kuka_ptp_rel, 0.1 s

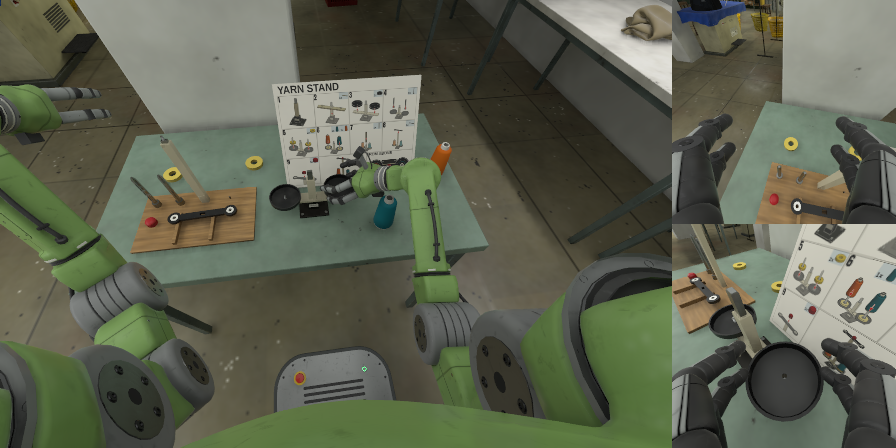R joints 5 -29 82 54 71 -88 60, 588 -73 103, 53 64 -56, 77 -64 0, 84, tips 18 -50 146, 18 50 146, -18 50 147, -18 -50 146. L joints 35 16 56 78 57 -115 117, 621 469 348, 83 17 -53, 20 -98 0, 115, tips 19 66 147, 18 -66 147, -18 -66 146, -18 66 147. Torso joints 585. Base. Camera 102 -7 658, 53 -7 -85, -12 -99 0

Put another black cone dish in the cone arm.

R: PTP_REL {A1 0.06, A2 0.01, A3 -0.23, A4 -0.03, A5 0.01, A6 0.18, A7 -0.29}
R: GRIP(84.2)
L: GRIP(115.5)
